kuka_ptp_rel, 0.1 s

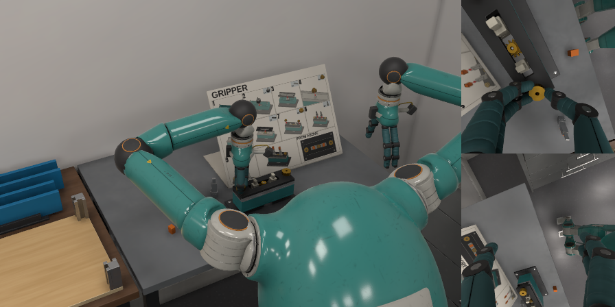R joints 101 109 -38 131 124 -103 -114, 336 -313 188, -1 0 -100, -98 18 1, 126, tips 0 -75 146, 12 74 147, -12 74 147. L joints 119 55 -67 116 -79 96 -116, 427 66 95, 0 1 -100, -91 42 0, 15, tips 0 17 145, 12 -14 145, -12 -15 146. Torso joints 344. Base. Camera -696 543 1060, 76 -30 -57, -37 -93 0

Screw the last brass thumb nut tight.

L: GRIP(0.3)
L: SET_thumb({thumb_x 0.0, thumb_y 6.3, thumb_z 3.4})
L: SET_index({index_x 0.0, index_y -5.1, index_z 3.0})
L: SET_middle({middle_x 0.0, middle_y -4.8, middle_z 2.2})
